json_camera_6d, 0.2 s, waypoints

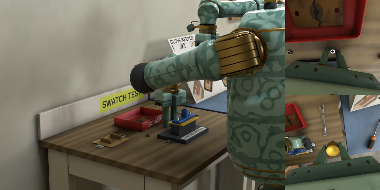R 242 -117 1823, -2 97 24, 55 -19 81, 37. L 97 103 1714, -2 97 24, 77 -14 63, 24. Base. Camera 1387, 1 -97 -24
{"right": {"position": [0.242, -0.117, 1.823], "rotation": [-0.832, -0.152, 0.534, 0.555, -0.188, 0.811], "gripper": 0.037}, "left": {"position": [0.097, 0.103, 1.714], "rotation": [-0.641, -0.195, 0.742, 0.767, -0.136, 0.627], "gripper": 0.024}, "base": [0.000, 0.000, 0.000]}

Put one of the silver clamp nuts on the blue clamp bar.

{"right": {"position": [0.242, -0.118, 1.823], "rotation": [-0.832, -0.151, 0.534, 0.555, -0.188, 0.811], "gripper": 0.032}, "left": {"position": [0.097, 0.104, 1.714], "rotation": [-0.641, -0.195, 0.742, 0.767, -0.136, 0.627], "gripper": 0.000}, "base": [0.000, 0.000, 0.000]}
